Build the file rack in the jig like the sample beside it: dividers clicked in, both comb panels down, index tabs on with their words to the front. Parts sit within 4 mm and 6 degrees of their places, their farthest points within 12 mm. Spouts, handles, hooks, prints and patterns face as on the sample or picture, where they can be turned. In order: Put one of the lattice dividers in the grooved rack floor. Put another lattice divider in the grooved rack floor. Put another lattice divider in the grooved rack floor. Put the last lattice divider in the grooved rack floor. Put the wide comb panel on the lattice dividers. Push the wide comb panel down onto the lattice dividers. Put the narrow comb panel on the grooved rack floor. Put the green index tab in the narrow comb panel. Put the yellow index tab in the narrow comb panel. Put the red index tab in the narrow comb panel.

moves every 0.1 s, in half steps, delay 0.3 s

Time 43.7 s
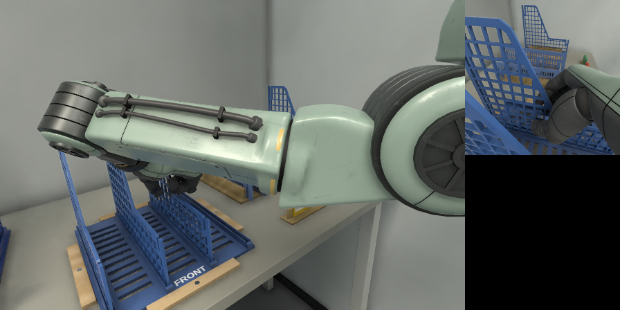C518 R464554372472583548583496556022t519535648i531576650m509576650r487548577e539513300

R558440499507500505500
R570460539504500502500
R573480567502500499500
R570494580497500497500
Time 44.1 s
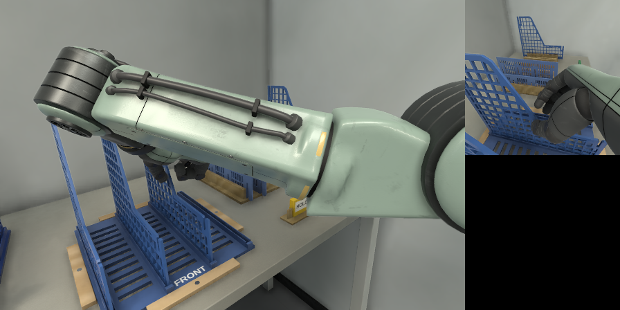C518 R469545367469580552583496556022t519536648i531576650m508576650r487548579e548516296

R568500584497500497500
R568500584499500496500
R568498584499500496500
R570500583497498497500
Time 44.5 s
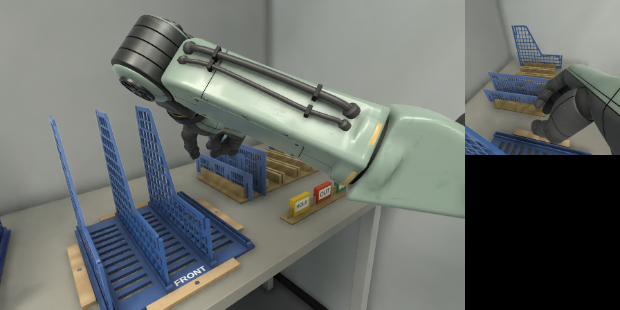C518 R484537376468579553583497556022t519536648i531576650m508576650r487548580e558519297

R570500583497498497500
R568500584497500497500
R568498584497500497500
R568498584497500497500
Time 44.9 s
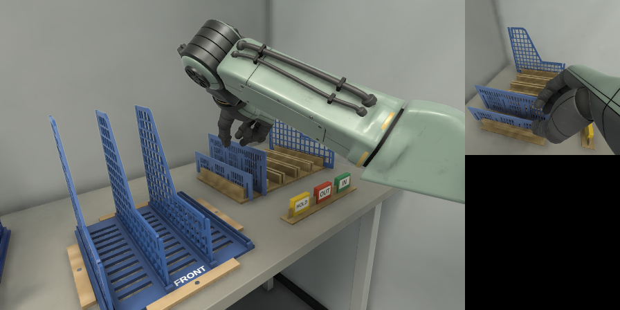C518 R501537397469581550582496557022t519536648i531576650m508576650r487548580e563520300

R568500584499500496500
R569500585499500496500
R568500584497500497500
R568500584497500497500
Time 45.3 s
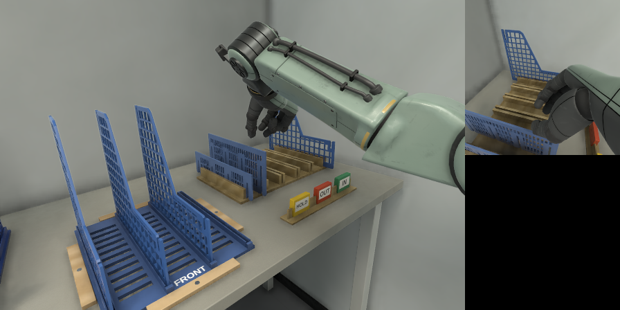C518 R516537415470583547581496558021t519536648i531576650m508576650r487548580e565519305

R568498584496500495500
R568498584
R568500587497500497500
R569500585497500497500
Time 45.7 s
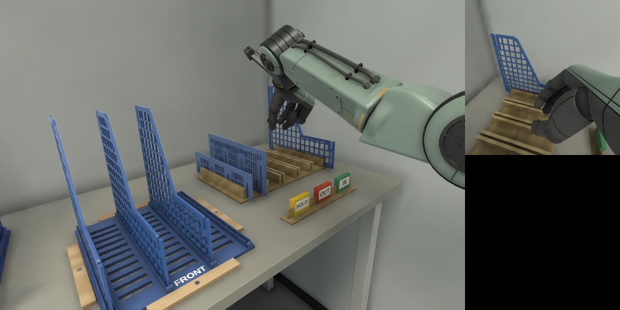C518 R530537431472585545581496559021t519536648i531576650m508576650r487548580e565517315

R566498581497500497500
R559498573497500497500
R545498556
R532500539500500497500
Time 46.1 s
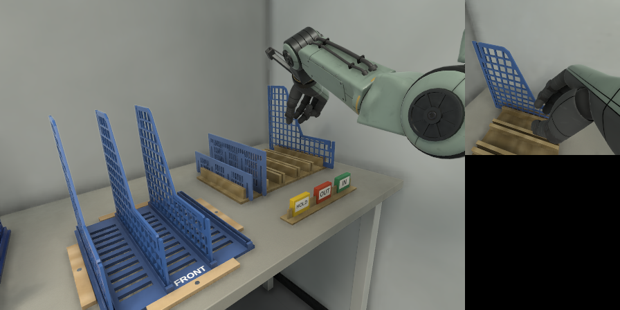C518 R547537452474587542580495560021t519536648i531576650m508576650r487548580e567513328

R515500519
R502498506
hold
hold
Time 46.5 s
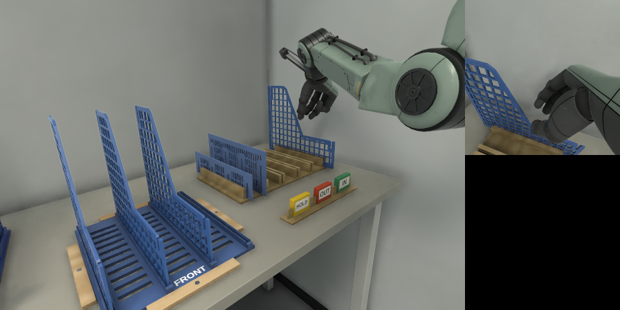C518 R558537465475588541580495560021t519536648i531576650m508576650r487548580e569508338

R493514508
R485530517
R480542524497500500500
R477548529
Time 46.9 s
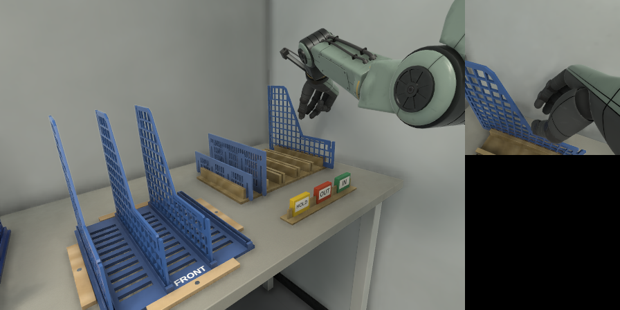C518 R558536465475588541580494560021t519536648i531576650m508576650r487548580e569508338

R480544526
R484538521i500498500m500498500
R487530516t500504501i500494500m500495500
R489522512m500494500
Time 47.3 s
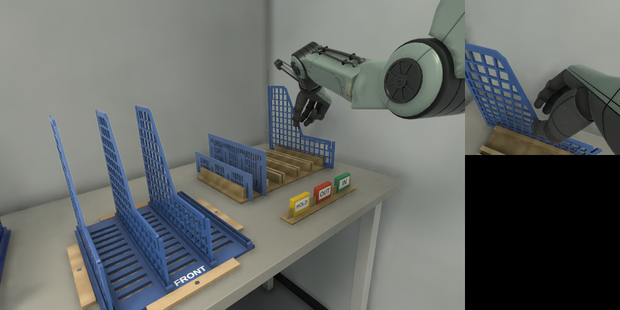C518 R554545470475588540580495560021t519536648i531576650m508576650r487548580e567505343

R494512505t500504500i500494500m500494500
Rt500506500i500494500m500494500
Rt500506500i500494500m500494500
Rt500505500i500494500m500494500
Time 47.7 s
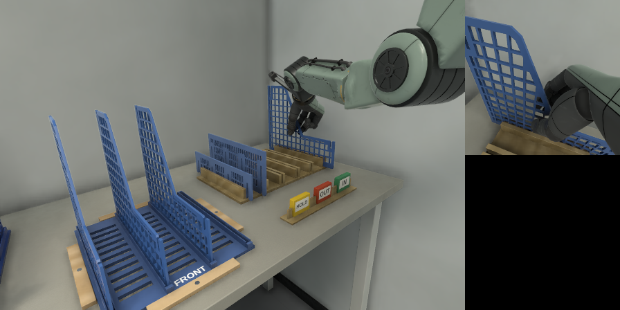C518 R551552474475588540580495560015t519538649i531572650m508572650r487548580e565502347

Rt500506500i500495500m500495500
Rt500503499i499498499m500499499
Rt501507497i499498498m499498498r500500498
Rt501511496i499496498m499496497r500500496
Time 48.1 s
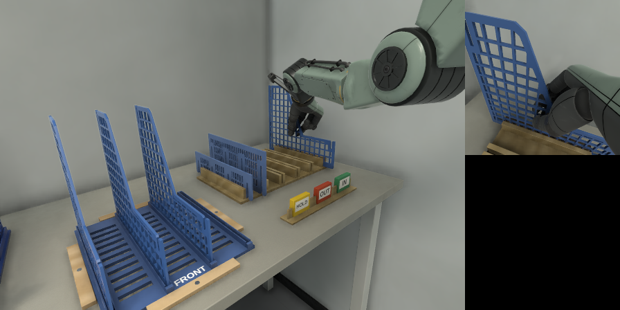C518 R551553474475588540580495560002t520544649i531565651m509565650r487548580e565502347

Rt501511496i499495498
Rm500495498r500500496
R500496500r500500497
R500486500r500500497
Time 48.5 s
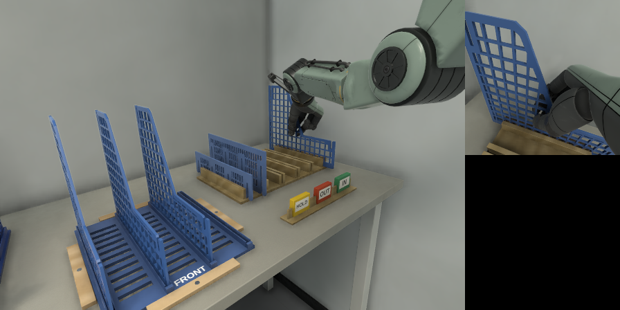C518 R551553474475588540580495560000t520545649i531565650m508565650r487548578e565502347

R500476500r500501497
R498464501
R500456500r500501497
R500462500
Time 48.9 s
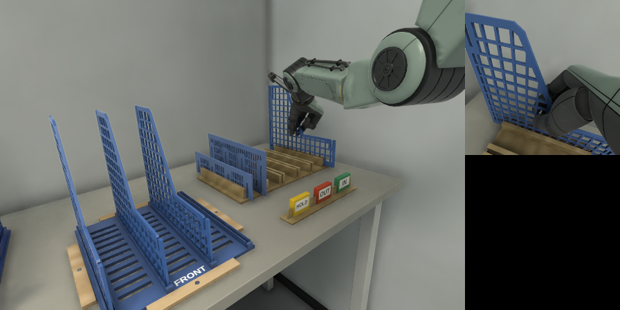C518 R551552474475588540580495560000t519546648i531564650m509564650r487548573e565502347

R500476500r500501497
R500488500
R500494500
Rr500502499
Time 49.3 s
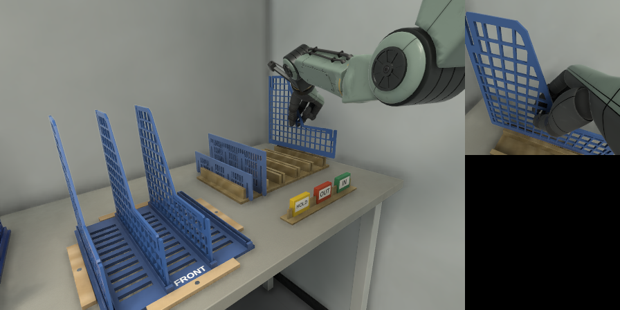C518 R551544474475588540580495560000t519546648i531564650m509564650r487550570e564502347

hold
R499498498
R489490486
R476480470
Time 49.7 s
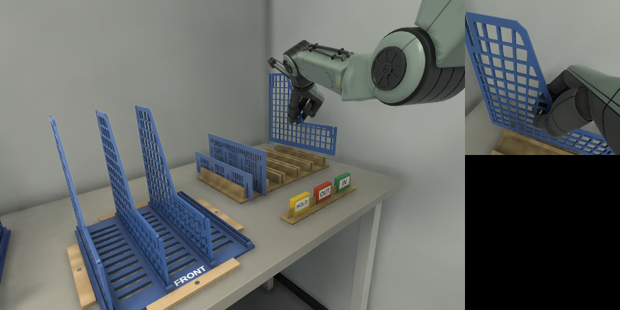C518 R551542475475588540580495560000t519546648i531564650m509564650r487551568e564502347

R461466449500502500500
R450456435
R444452427
R442452426500500500500
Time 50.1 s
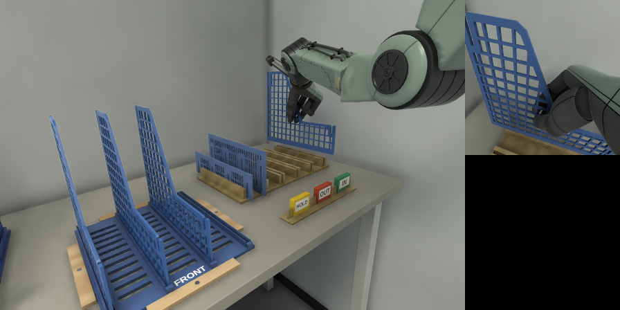C518 R548540472475588540580495560000t519546648i531564650m509564650r487552567e564503345

R441452427
R441452427500500500500
R441454424
R440460423500500500500
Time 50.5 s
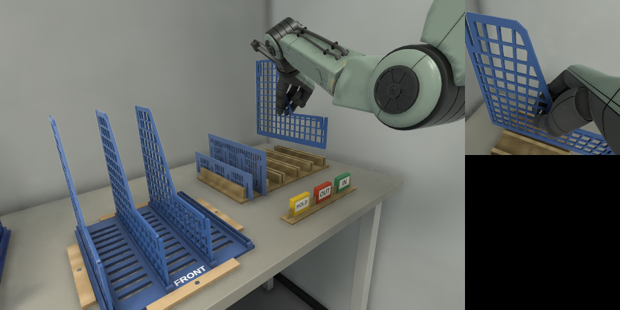C518 R536530456476588541580494559000t519546648i531564650m509564650r487552567e560508335

R436468421
R434476419
R435486416
R435494416
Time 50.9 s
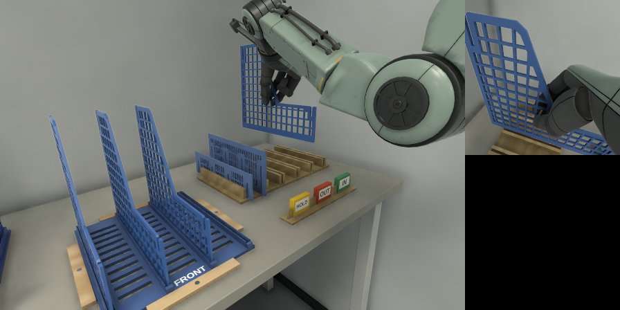C518 R525521441476588542580494559000t519546648i531564650m509564650r487552567e555511328

R433498418500500500500
R432504416
R435516416
R437530420
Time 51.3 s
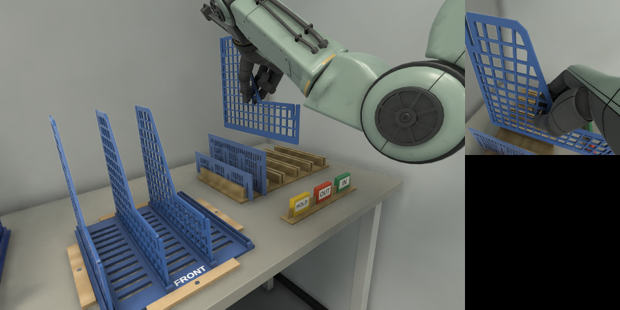C518 R509516421476588542581494559000t519546648i531564650m509564650r487552567e551512320

R441546427
R446558433500500500500
R451568437
R455572441
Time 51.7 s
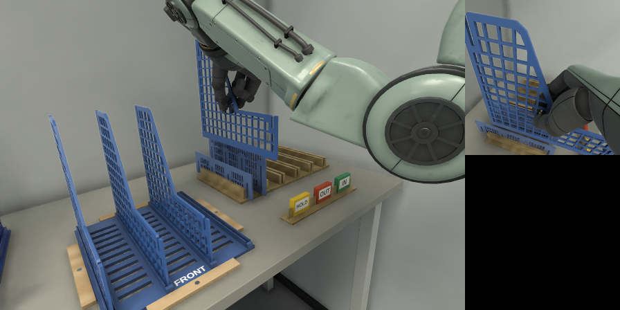C518 R496519405476587542581493559000t519546648i531564650m509564650r487552567e547513312

R466570458498500501500
R479566474
R490554485
R497540493
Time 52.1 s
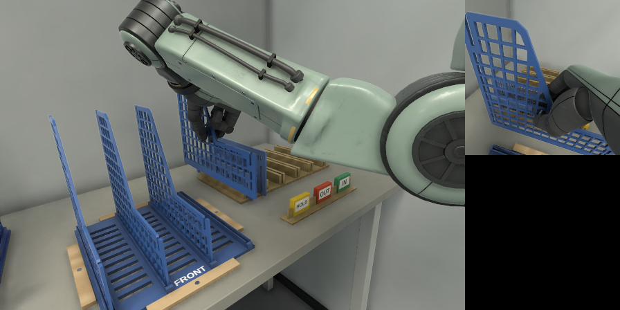C518 R483534389477587543581493558000t519546648i531564650m509564650r487552567e547515305

R499520498
R500504500500500500500
hold
hold
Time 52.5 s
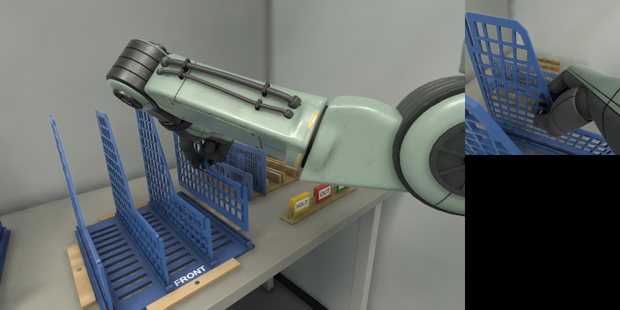C518 R480547385477587543581493558000t519546648i531564650m509564650r487552567e547516303

Rt501509497m499494497
hold
R500502500
R500506500
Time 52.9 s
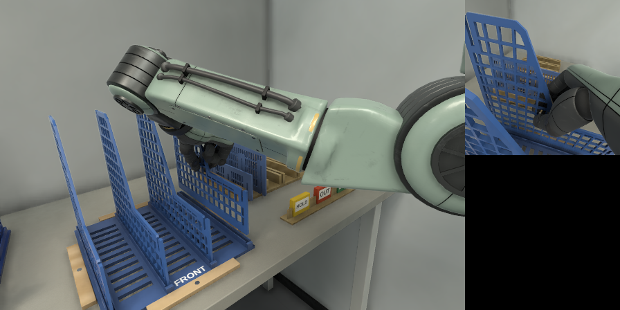C518 R480547385477587543581493558000t519546648i531564650m509564650r487552567e547516303

R500510500
R500510500
R500510500
R500510500
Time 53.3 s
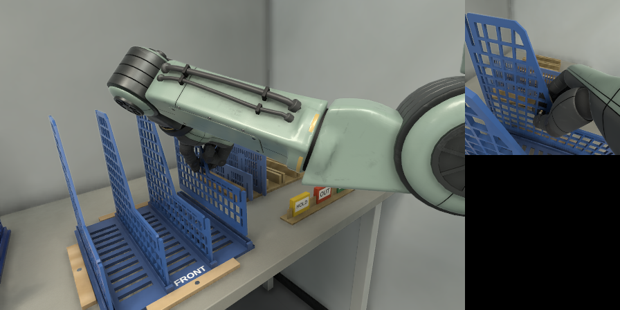C518 R480548385477587543581493558000t519545648i531564650m508564650r487552567e547516303

R500510500
R500510500
R502514499
R500500500
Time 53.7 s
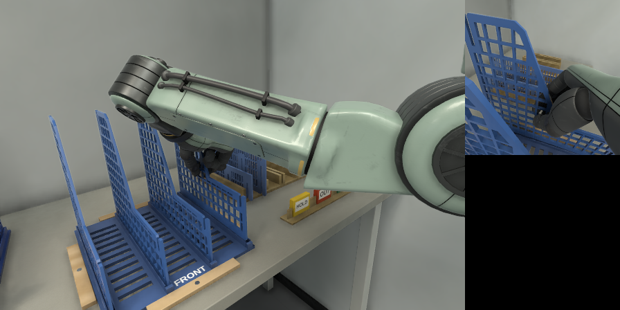C518 R480550385477587543581493558000t519545648i531564650m508564650r487552567e548516303

hold
hold
hold
hold
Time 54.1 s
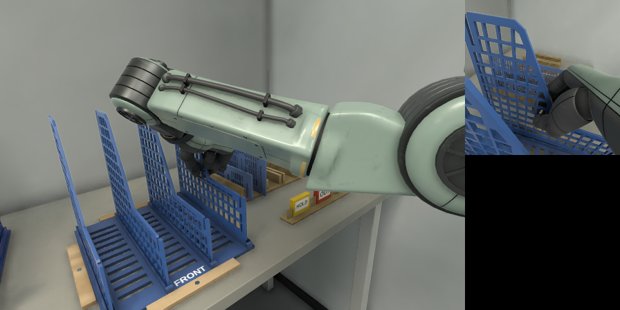C518 R480551385477587543581493558000t520545648i531564650m508564649r487552567e548516303

hold
R500496500
R500490500
hold
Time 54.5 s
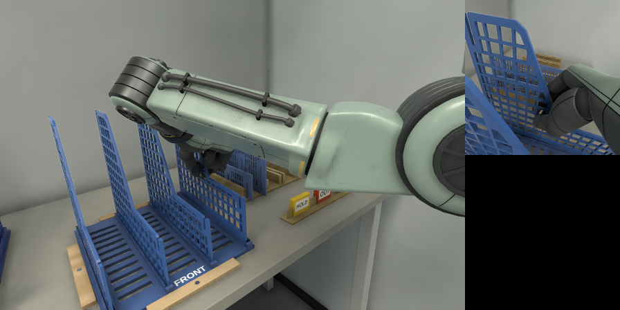C518 R480551385477587543581493558000t520545648i531564650m508564649r487552567e548516303

hold
hold
R502502499502498499500
R502506499502496499500
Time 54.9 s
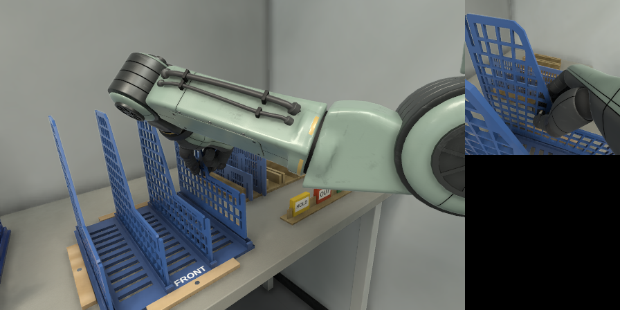C518 R480549385477587543581493558000t520545648i531564650m508564649r487552567e548516303

R502508499503496500500
R502510499
R502512499
R500512500
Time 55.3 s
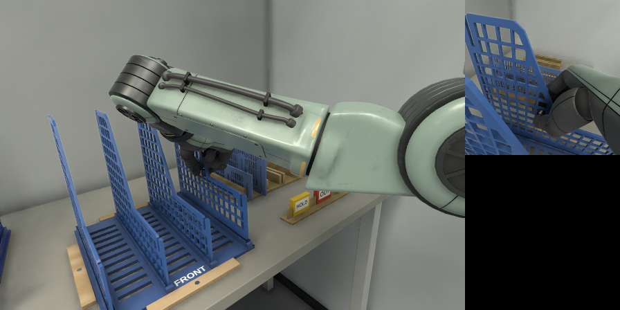C518 R480550385477587543580492559000t520545648i531564650m508564649r487552567e548516303

R500510500
hold
R502502499
Rt500509497i499495498m500496498
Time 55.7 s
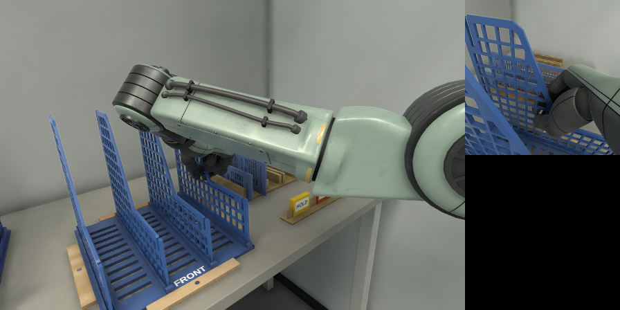C518 R480553385476587544580492560000t520545648i531564650m508564649r487552567e549516302

R500500500
hold
Rt501514496i498493497m499494497r500499501
R500502500t502525490i497488495m498489494r500499502
R500506500t504535484i496483492m498484491r500499501
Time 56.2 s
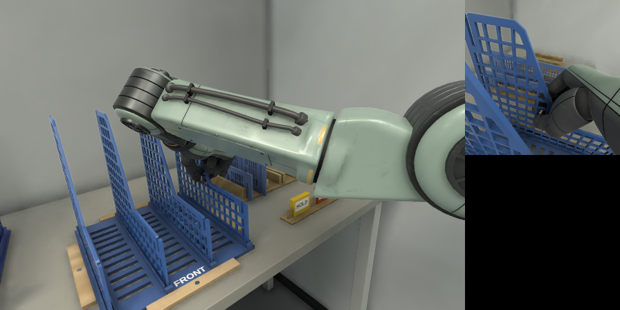C518 R480553385476587544580492560000t519545648i531564650m509563649r487552567e549516302

R500510500t504535484i496482492
R501514502r500500499
R501516502497500500500
R501520502
hold
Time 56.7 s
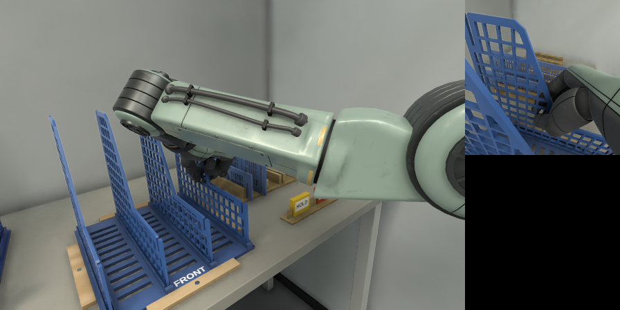C518 R480554385476587544580492560000t520546648i532563649m507563649r487551569e549516302

R500520503499498498500t504535483i494484492r500501499
hold
hold
R500512503t503525489i496488495m500489494
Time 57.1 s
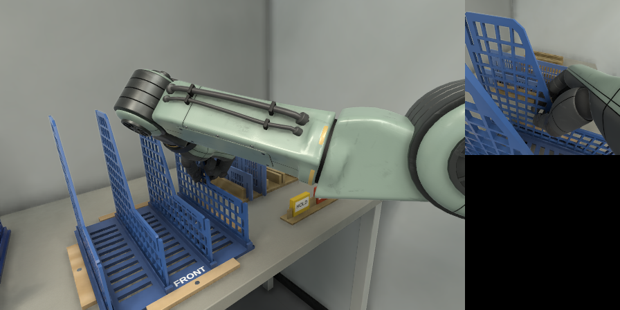C518 R480554384475587543580493560000t520547648i533563650m507563649r487551568e549516302

R501506502t501507498i499496499m500496499
R501504502t500499500i501500500m499500500
Ri500501500m499500500
R500506503t500500499m500501500
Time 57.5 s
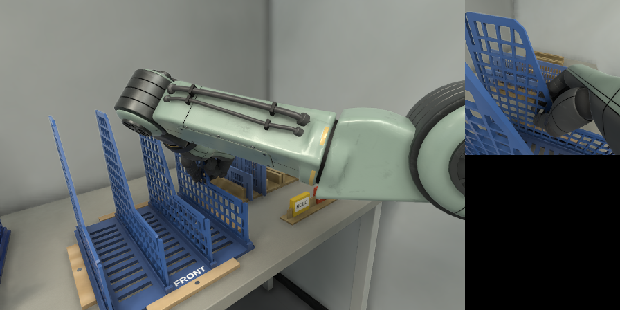C518 R480554384475587543579493560000t520547648i533564649m508563649r487552567e549516302

Rt500500499i500501500
Rt500498500i500504500m500504500
Rt499493501i501510500m500510500r500498504
Rt499489501i499511500m500512500r500497507
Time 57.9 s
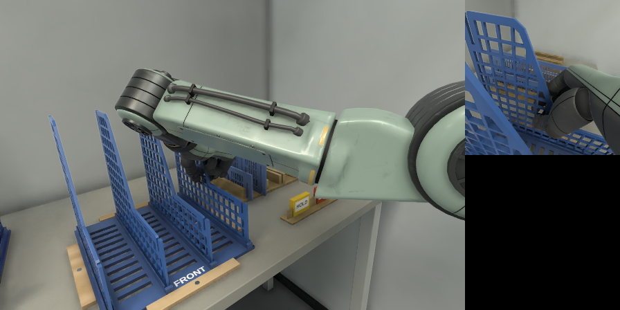C518 R480554385475587543579493561002t520544648i533565650m507564649r487552567e550516302

Ri498508500m501508500r500497509
Rt500497500r500498507
R502496499t500501500r500499505
R508484491501500502500r500500503
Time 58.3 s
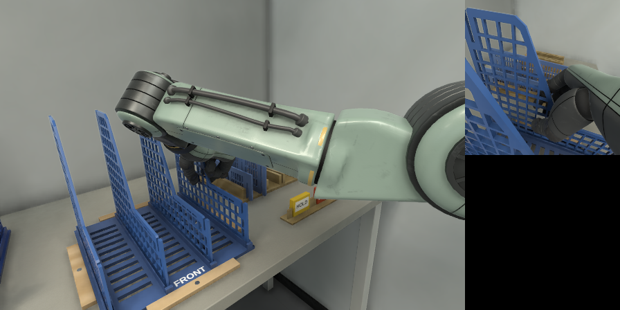C518 R480555385475587543579493561020t519536649i533575650m507575649r487549572e550516302

R515470480505500503500
R524450470508500507500r500500501
R536438465508502507500r500500501
R553436486
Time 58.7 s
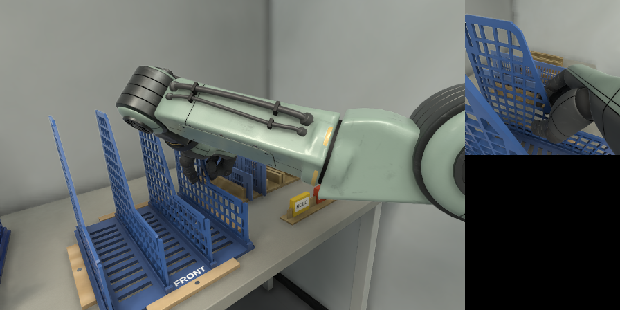C518 R481552383475586543579493560022t519535649i531577650m508576649r487548579e551517302

R564444512
R570462541496502498500
R569478563493502495500
R563484575492502493500
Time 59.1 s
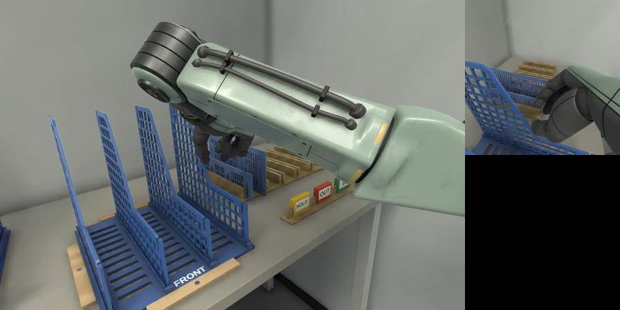C518 R490539379472583547580493560022t519535649i531577650m508576649r487548580e559519297

R556488581492504493500
R536492589491504492500
R513496595491502492500
R487500598491502492500
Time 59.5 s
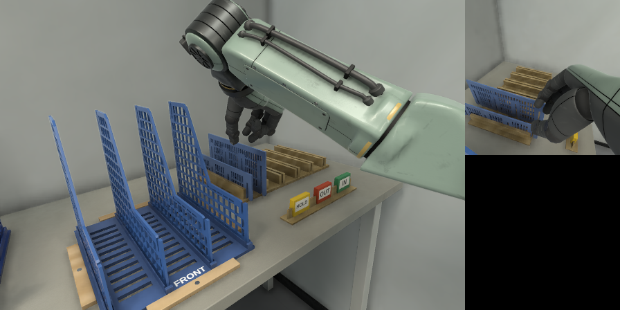C518 R505534393475587543580494559022t519535649i531577650m508576649r487548580e562520300

R468506593489504493500
R456508585492502493500
R454508573493502495500
R463506556495502497500
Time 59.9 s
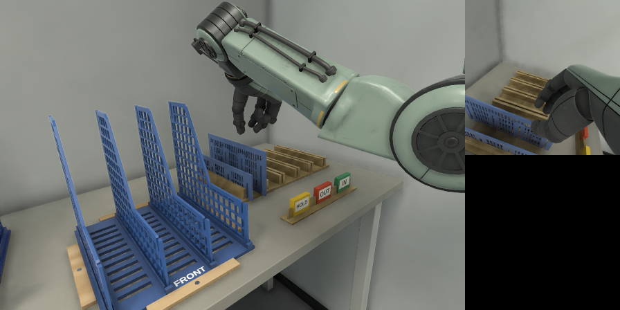C518 R507534413481591536581494558022t519535649i531577650m508576649r487548580e554516313

R475502536
R488500517500500500500
R495500504
hold
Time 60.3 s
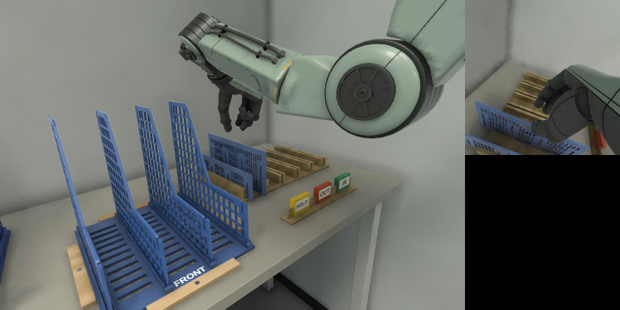C518 R499535427485594531582494557022t519535649i531577650m508576649r487548580e543506327

hold
R498520501
R498540501500498500500
R499552498
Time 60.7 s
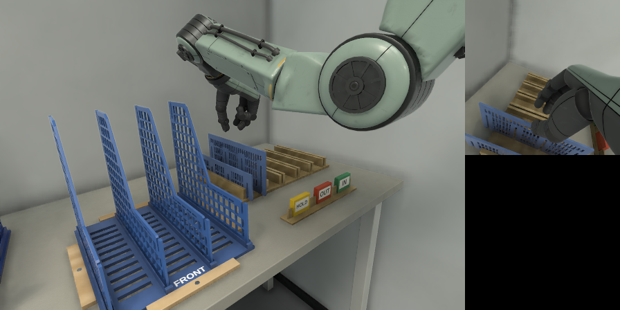C518 R498535429485594531582494557022t519535649i531577650m508576649r487548580e541505329

R499554498t500502500m500499500
R502546499t500505500i500496500m500496500
R502532499
R500518500t500505500m500496500
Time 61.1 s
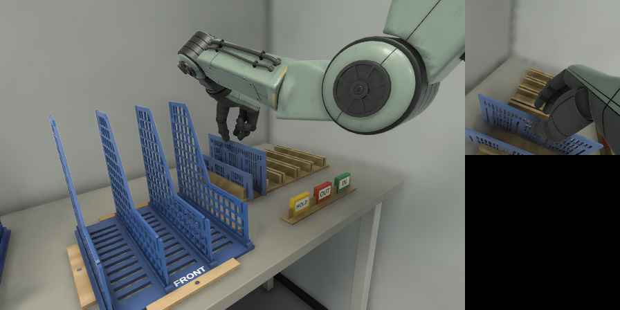C518 R497544429485594531581494558022t519535649i531577650m508576649r487548580e542506328

Rt500504500i499496500m500496500
Rt500504500i500496500m500496500
Rt500504500i500496500m500496500
Rt500504500i500496500m500496500
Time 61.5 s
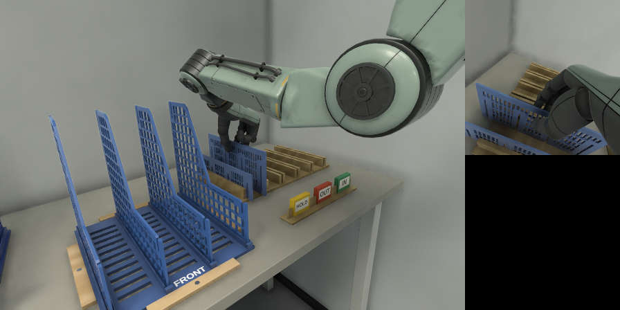C518 R497551429484594531581494558013t520540649i531573650m508572649r487548580e543506328

Rt500504500i500496500m500496500
Rt500505500i500496500m500496500
Rt499500500i500495500m500501500
Rt500503499i499499500m500499500
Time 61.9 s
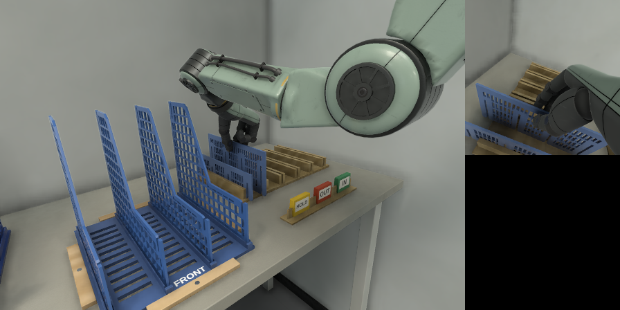C518 R497551429484594531581494558004t520545649i531569650m508568650r487548580e543506328

Rt500507497i499498499m500497498r500500498
R500500500t501512496i499497498m500495498r500500496
R500488500i499496498
R500476500i499495498m499495498r500500496
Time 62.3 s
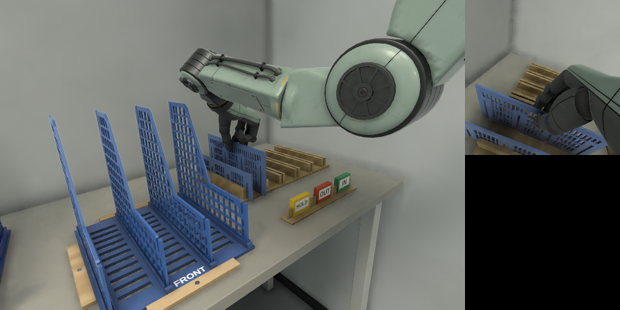C518 R497550429484594531581494558002t520546649i531566650m508566650r487548580e543506328

R500464500r500500497
R500458500r500500497
R500462500r500501497
R500474500
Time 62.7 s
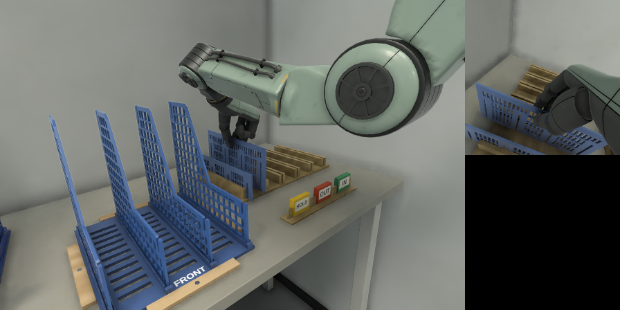C518 R497547429484594531581494558000t520547649i531566650m508566650r487548575e542506328

R500488500r500501497
hold
Rr500501497
hold
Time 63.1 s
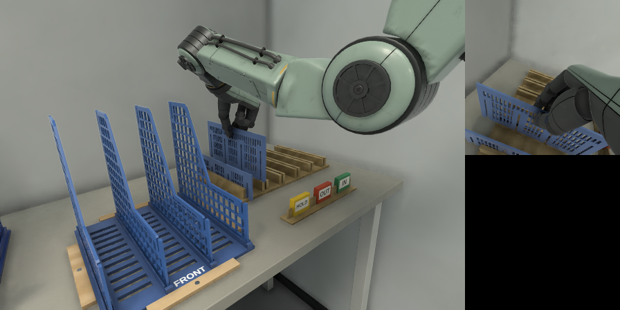C518 R497540429484594531581495558000t520547649i531566650m508566650r487549571e542506328

R500496500
R500480500r500502499
R500458500500498500500
R498432501500490500500
R498414501500482500500
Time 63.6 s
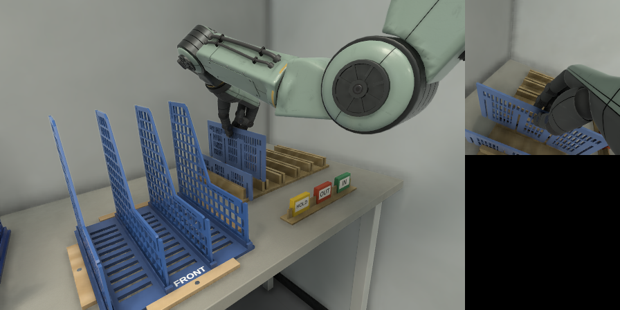C518 R497540429484594531581494558000t520547649i531566650m508566650r487550568e542506328

R498412501499472498500
R497420503499466498500
R495426504500466500500
R494428502500466500500
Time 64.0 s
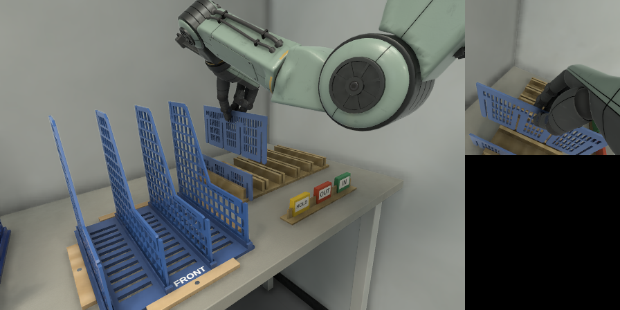C518 R497526429482594530577494564000t520547649i531566650m508566650r487552567e541505330

R494428502500464500500
R495428504501464502500
R494428502501464502500
R493430501500466500500
